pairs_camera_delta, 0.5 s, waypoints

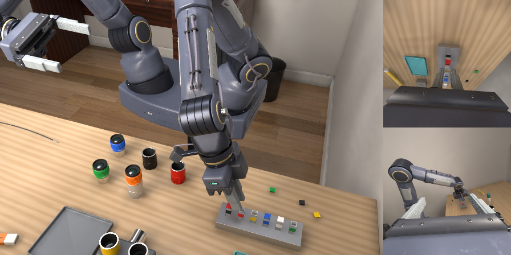R -245 -163 688, 95 24 -18, -30 77 -57, 110. L 99 157 733, 36 80 49, 33 -59 73, 17. Camera 662, 0 -78 -63

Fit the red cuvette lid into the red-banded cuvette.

R: position x=+0 y=+0 z=+0 rotation rx=+0.0 ry=+0.0 rz=+0.1 | L: position x=-12 y=+6 z=+10 rotation rx=+0.1 ry=-0.1 rz=+0.1
